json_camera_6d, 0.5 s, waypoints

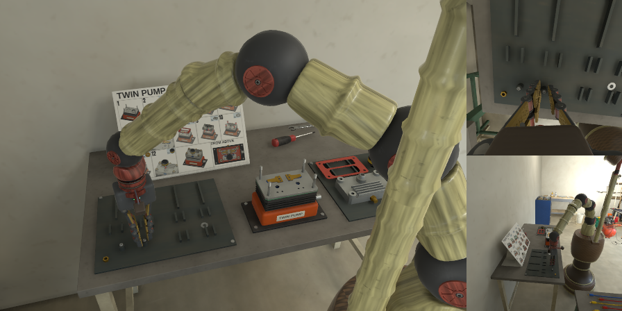R -240 210 974, 0 81 58, 91 -24 34, 17. Base. Camera 1582, 0 -81 -59
{"arm": {"position": [-0.240, 0.210, 0.974], "rotation": [-0.419, -0.531, 0.737, 0.908, -0.242, 0.342], "gripper": 0.017}, "base": [0.000, 0.000, 0.000]}

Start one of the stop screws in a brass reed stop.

{"arm": {"position": [-0.240, 0.210, 0.973], "rotation": [-0.419, -0.532, 0.735, 0.908, -0.240, 0.343], "gripper": 0.008}, "base": [0.000, 0.000, 0.000]}
